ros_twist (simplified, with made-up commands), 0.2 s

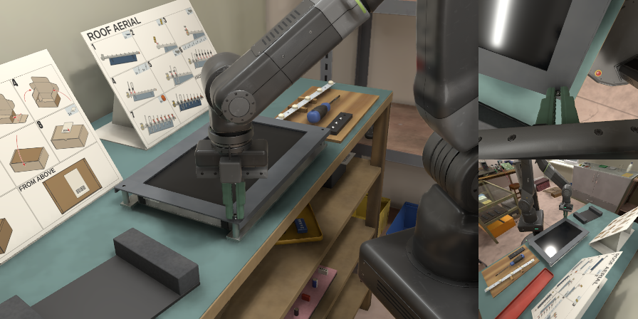R 199 354 61, 0 0 -100, -42 -91 0, 7. Base. Camera -507 599 549, 83 -30 -47, -36 -93 -4

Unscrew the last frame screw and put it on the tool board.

twist: {linear: {x: 0.000, y: 0.000, z: 0.000}, angular: {x: -0.01, y: 0.01, z: 2.18}}
gripper: {position: 0.000}
cmd_vel: {linear: {x: 0.000, y: 0.000}, angular: {z: 0.00}}
